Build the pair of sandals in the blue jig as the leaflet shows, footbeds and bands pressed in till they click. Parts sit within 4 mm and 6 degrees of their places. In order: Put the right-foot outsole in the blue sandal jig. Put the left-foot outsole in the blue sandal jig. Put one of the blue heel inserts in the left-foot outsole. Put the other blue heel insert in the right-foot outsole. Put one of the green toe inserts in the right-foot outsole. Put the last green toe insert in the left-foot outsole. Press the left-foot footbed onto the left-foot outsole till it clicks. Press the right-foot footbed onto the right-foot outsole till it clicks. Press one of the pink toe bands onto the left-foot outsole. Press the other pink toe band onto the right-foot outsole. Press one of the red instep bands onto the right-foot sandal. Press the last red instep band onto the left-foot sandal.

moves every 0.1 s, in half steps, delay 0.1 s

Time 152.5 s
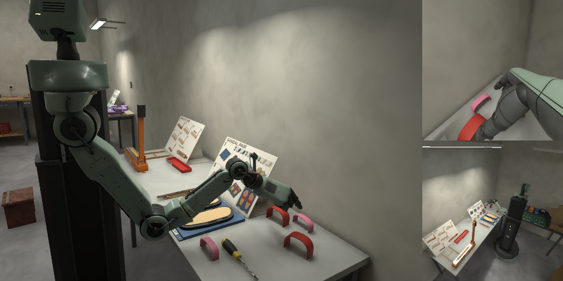C515 R575630488541575552578500438074t519493649i520619650m508553590r487548579e453632453

R529514507493528506500
R527516507493528506500
R525518510492530508500
R526524512492532510500
R529530515490530511500
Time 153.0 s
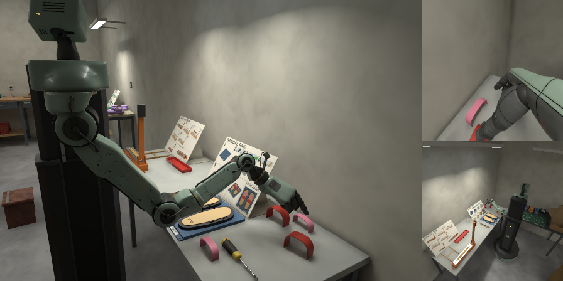C515 R583634490548581535558501418074t519493649i520619650m508553590r487548579e461625462

R531536516491526513500
R529538515494520510500
R524538512495512505500
R514524507
R505508503
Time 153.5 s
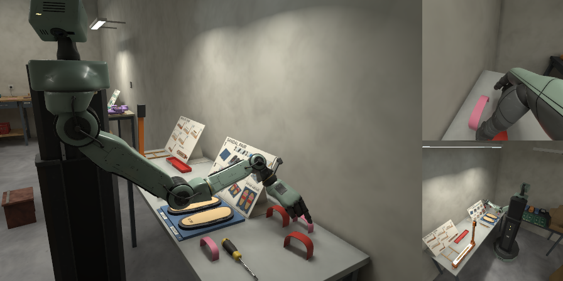C515 R591645493546587521542500409074t519493649i520619650m508553590r487548579e471613471

R500500500500500500500
hold
R500500500
R509510504
R517524508502502501500
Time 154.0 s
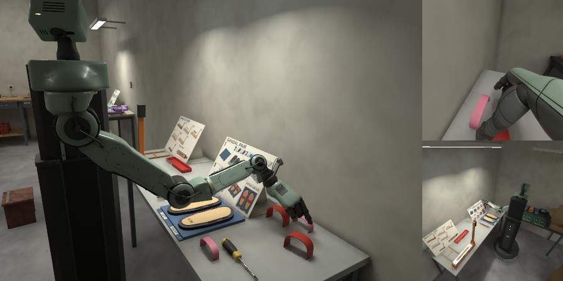C515 R592646493546587520541500409074t519493649i520619650m508553590r487548579e472612472

R521532509
R522534511
R519530509
R514522507
R507514504
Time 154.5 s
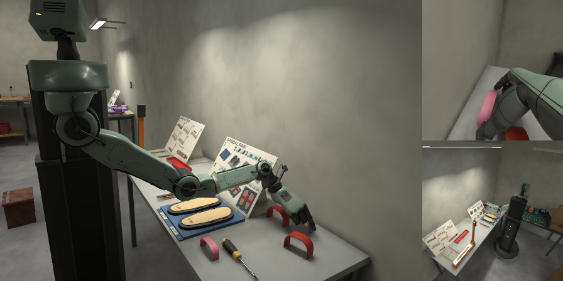C515 R598655496545587521541501409074t519493649i520619650m508553590r487548579e478605474

hold
hold
Ri500501500
Rt500504500i500498500
Rt500508500i500494500
Rt500510500i500492500
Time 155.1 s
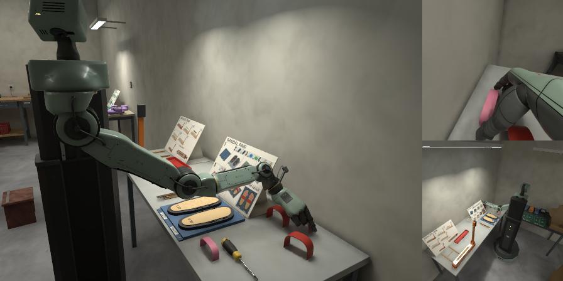C515 R598655496545587521541501409072t519494649i520618651m508553590r487548579e478604474

Rt500509499i500496498
Rt500502500i500505499m500500499
Rt500515502i500490503m500500497r500500498
Rt501527501i502472503m500499496r500500496
Rt502538496i503462499m500500496
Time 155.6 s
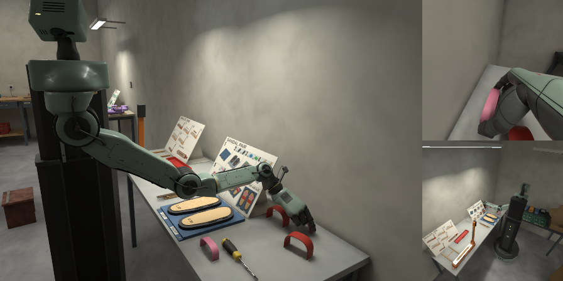C515 R598655496545587521541501409061t520504649i519615651m508553589r487548579e478604474

Rm500500496r500500496
Rt502538495m500500496r500500497
Rt502537496m500500496r500500497
Rm500500496r500501497
R499498498
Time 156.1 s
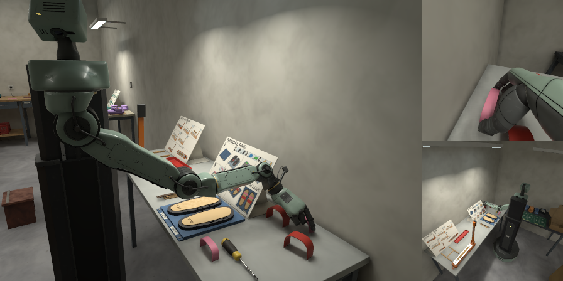C515 R598655496545587521541501409058t520506649i520612651m508552582r487549573e478604474

R499482498m500500496r500501497
R500462500
R497442497499500498500m500501497r500501497
R492430492501500496500
R482434486504500491500
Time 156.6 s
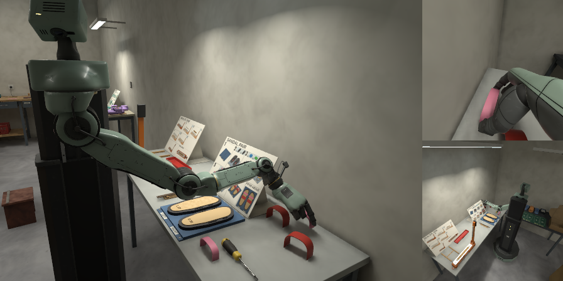C515 R598647496546586521541500409058t520505649i520612651m508553577r487550569e477605474

R472446481507500486500r500501499
R467456478508498483500
R456462477507498481500
R444468476509498481500
R435472474508498483500
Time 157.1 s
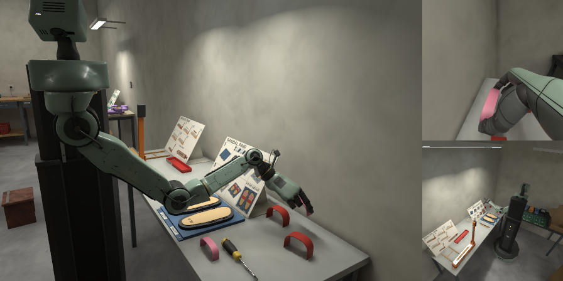C515 R590632491557578526542500409059t520505649i520612651m508554576r487551567e467618468

R423476475506498490500
R410484481503496495500
R403496485
R406508488500498500500
R421514492
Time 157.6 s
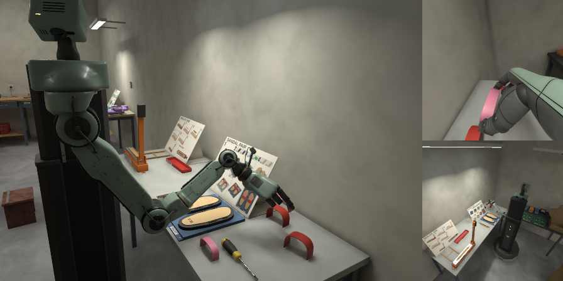C515 R567626485563571531544501410059t520505649i520612651m508554576r487551567e449633461

R445516496499498502500
R473512499
hold
hold
R500500500
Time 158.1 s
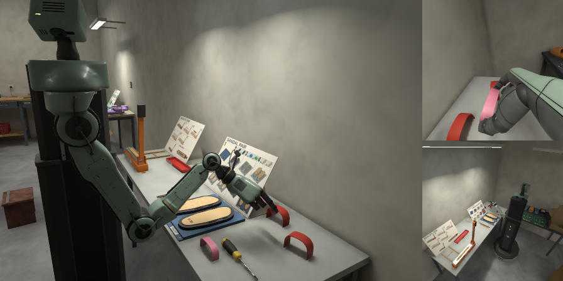C515 R555629484562572532545501411059t520505649i520612651m508554576r487551567e439638458

hold
B494500500
B484500500
B473500500
B464500500
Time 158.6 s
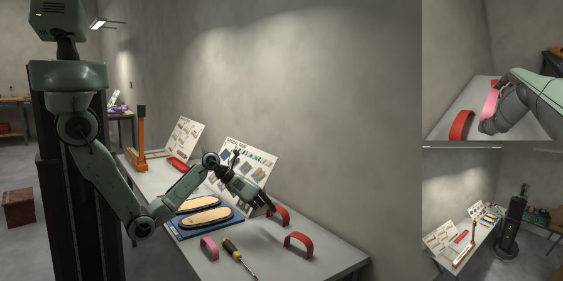C515 R553629487561572532545501411059t520505649i520612651m508554576r487551567e438638461

B456500500
B450500500
B445500500
Rt503536496i501464499 B443500501
B444500501
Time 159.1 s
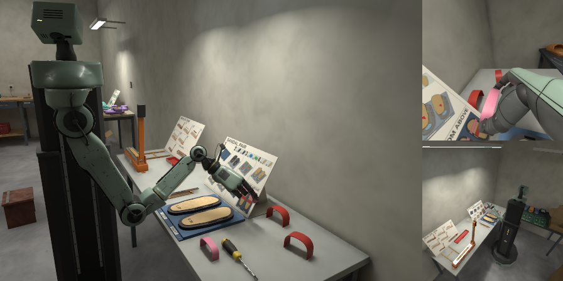C515 R539629511561572532545501411059t520505649i520612651m508554576r487551567e425638483

B447500500
B451500500
B458500500
B466500500
B477500500
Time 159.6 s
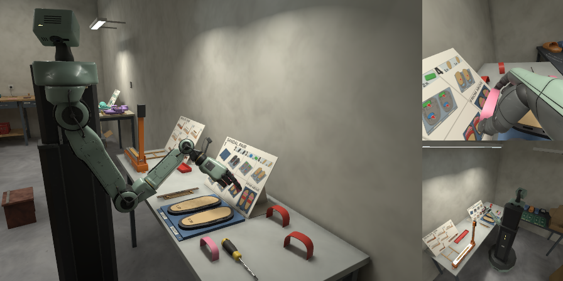C515 R526629535562572532545500411059t521505649i518612651m508554576r487551567e411638507

B488500500
hold
R501500496502498499500
Rt500537496
hold
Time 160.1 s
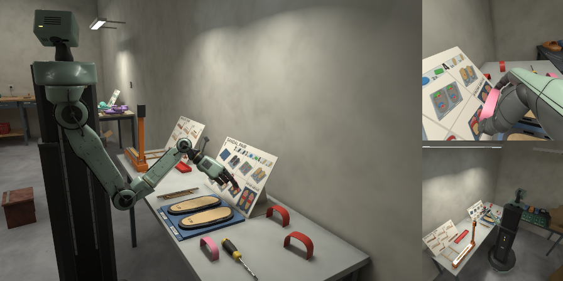C515 R523629538561572533546501411059t521505649i518612651m508554576r487551567e408638512

hold
hold
hold
R475510499
R448520499499500504500
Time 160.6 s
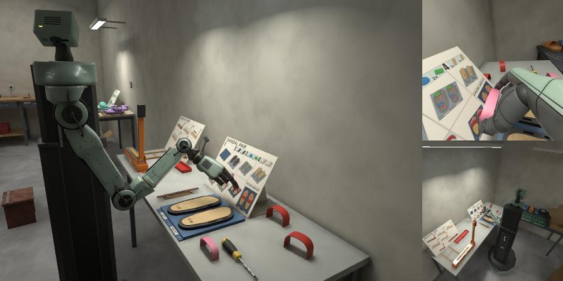C515 R523629539562572533546501411059t520505649i518612651m508554576r487551567e408638512

R428526501493498514500
R418532502487496522500
R418540503484496527500
R426546503486498526500
R449546501491498521500
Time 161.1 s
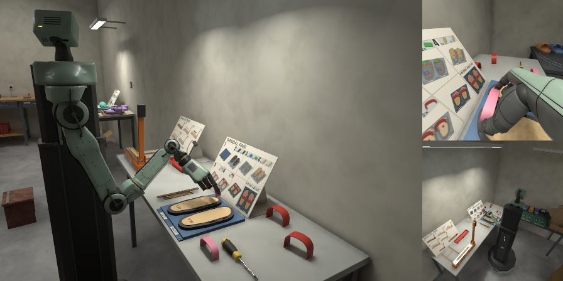C515 R500640539546585526548501412059t520505649i518612651m508554576r487551567e396642510

R469540502493498512500
R486524502
hold
R500500500501500502500
hold
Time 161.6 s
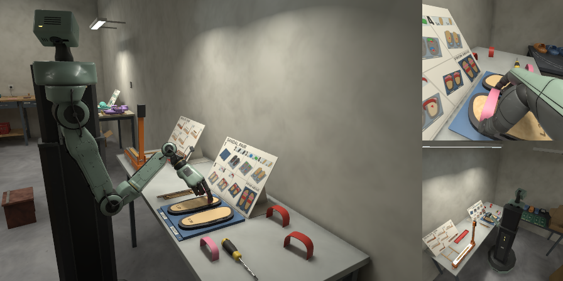C515 R495646539542588524548501412059t520505649i518612651m508554576r487551567e393643509

hold
R500508500t500536496i504464499
R501514502499498502500
R501518502
R500516500
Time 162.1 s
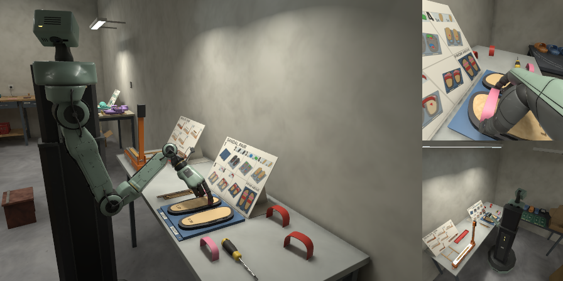C515 R496648539540588524549501413058t518506649i520613651m508554576r487551567e393643508

R499512498
hold
hold
hold
R500496500
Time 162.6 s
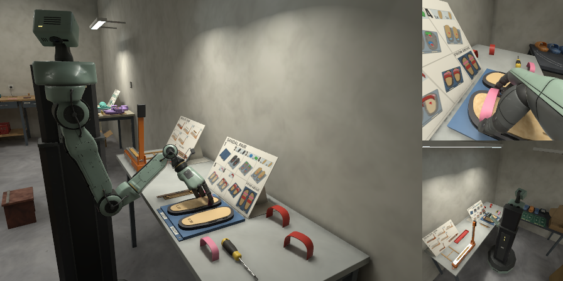C515 R496649539540588524549502413059t520505649i520612651m508554576r487551567e393643508

R498488501
R500490500
hold
Rt503536496
hold
hold
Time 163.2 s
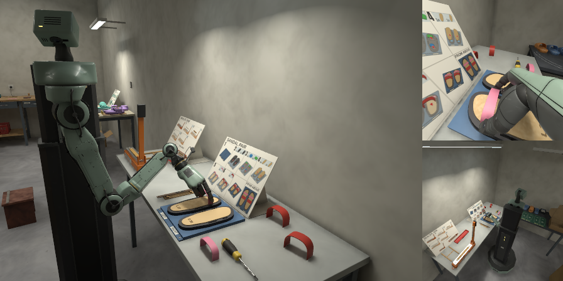C515 R496647539540589524549501413059t518506649i520612651m508554576r487551567e394643509

R498502501502502499500
R498506501506504498500
R498510501506504498500t504536496
R498512501504504499500
R498510501
hold
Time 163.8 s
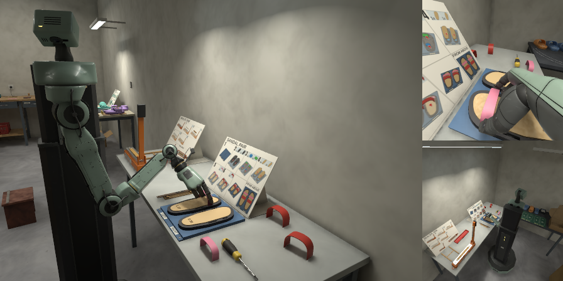C515 R495649539542587526546504411059t519506649i520612651m508554576r487551567e392643508

hold
R500498500
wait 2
R500512500
R502524499
R504526501
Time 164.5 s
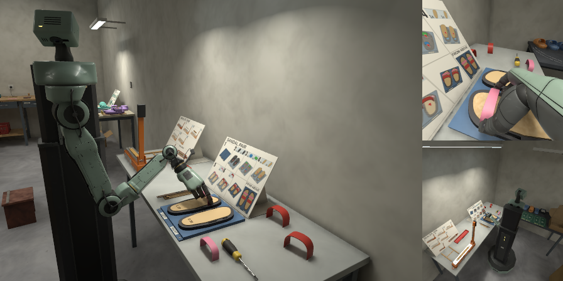C515 R495652539542587526546504411059t519506649i520612651m508554576r487551567e391643507

R503526503t504537496i501464499
R503526503
R505522503t502536496i501464499
R502512501
R500500500
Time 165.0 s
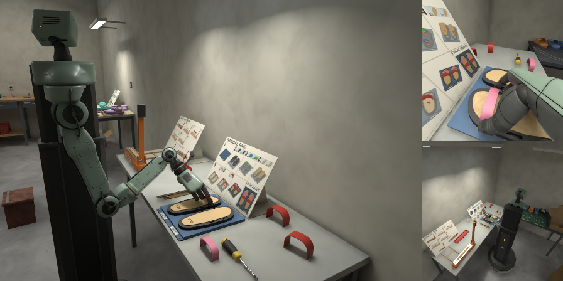C515 R495652539543587526547503412059t520505649i521613651m508554576r487551567e391644507

R500494500
R500492500
R498492499
hold
R500498500
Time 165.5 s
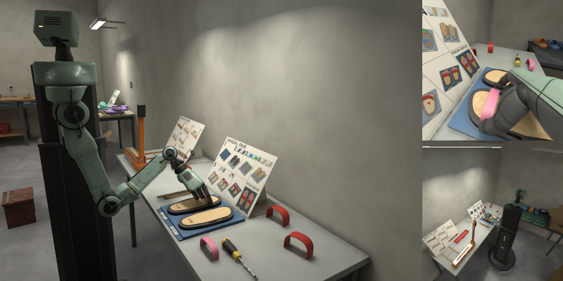C515 R495651539542587526546504411059t519506649i520612651m508554576r487551567e392643507

hold
hold
hold
R500498500
hold
R500498500
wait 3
R500504500
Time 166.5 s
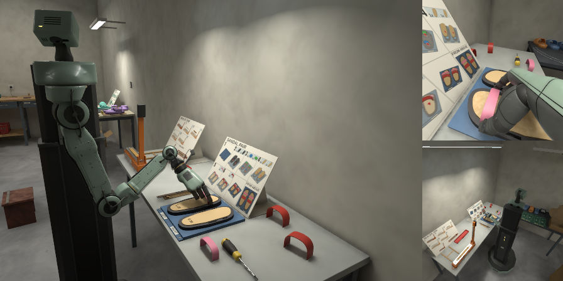C515 R495651539542587526546504411059t519506649i520612651m508554576r487551567e392643507

R500508500t501527499i501473501
Rt500509500i500491501
Rt500499500i500501500
hold
Ri500501500
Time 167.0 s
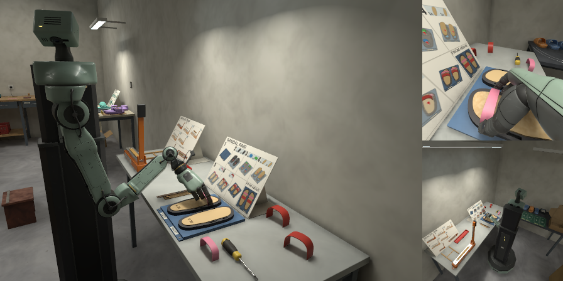C515 R495652539542587526546504411062t519503649i520614651m508554576r487551567e391643507

Rt501500500
Rt500498500i500502500
Rt500494500i500505499m500499504r500499504
Rt500491500i500506499m500499508r500498506
Rt500494500i500504500m500498509r500499507
Rt501498500i500501500m500500508r500499507
Rt500501500i500498501m500500505r500499506
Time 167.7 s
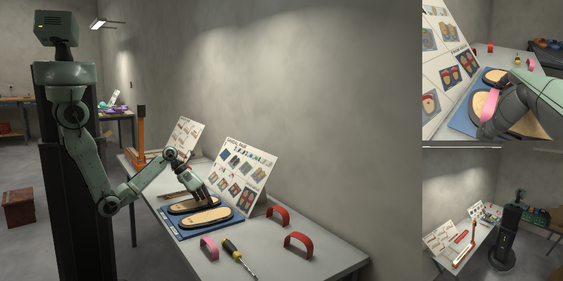C515 R495652539542587526546504411073t519494649i520622650m508552585r487550574e391643507

Ri500498500m500501503
Ri500498500m500500502r500499502
Ri500498500r500500501
R498496499m500500501r500500501
R486480493
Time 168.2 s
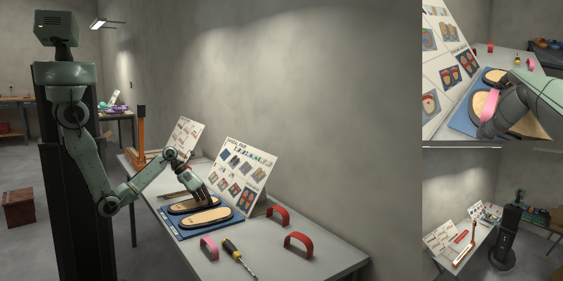C515 R495651539542587526546504411070t519496649i520617650m508552589r487549579e391643507

R476460488t500497500i499502500
R476450482
R484448473t500498500i500501500
R491448451501500498500
R494450425504500493500
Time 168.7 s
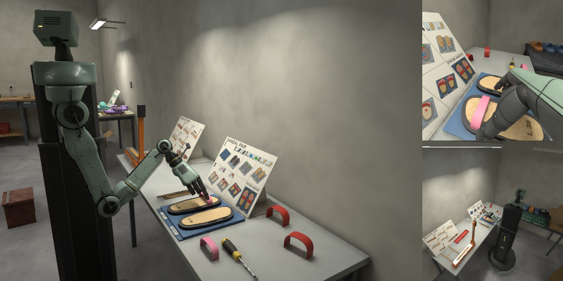C515 R490640534542587526546504411074t519493649i519619650m508552590r487548580e392643507

R497464405505500488500
R499480397506498484500
R500494399506498484500
R498504401504500484500
R501512402503500487500
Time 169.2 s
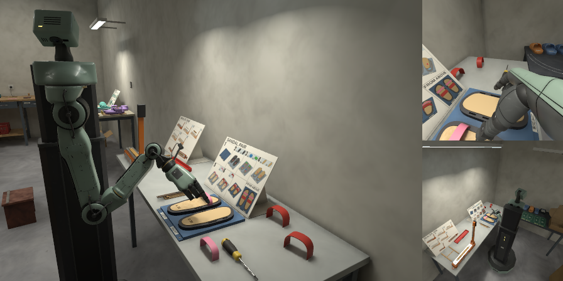C515 R490633507552580532548503413074t519493649i520619650m508552590r487549580e383646497

R501516404501500489500
R502518406502502491500
R502522406500502494500
R503524404499500496500
R503522404499500496500
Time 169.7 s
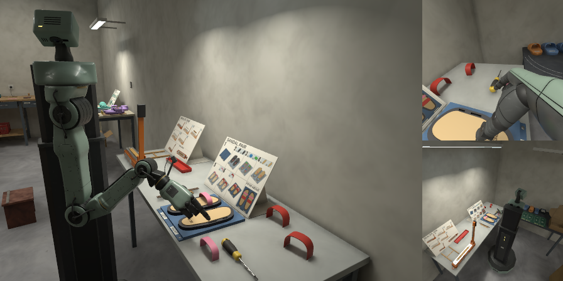C515 R491638478557575534550501413074t519493649i520619650m508552590r487549580e370646494

R503524402499502496500
R504526400
R507528403
R508526421
R508522444
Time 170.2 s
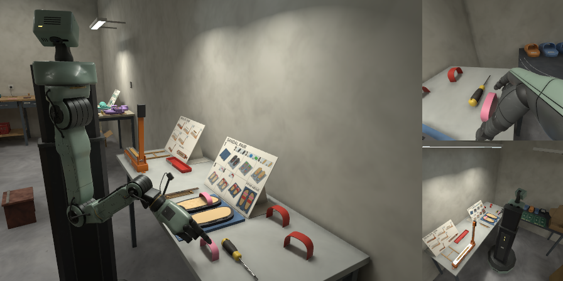C515 R492644455558574534550501413074t519493649i520619650m508552590r487549580e372646494

R505512472
hold
hold
hold
hold
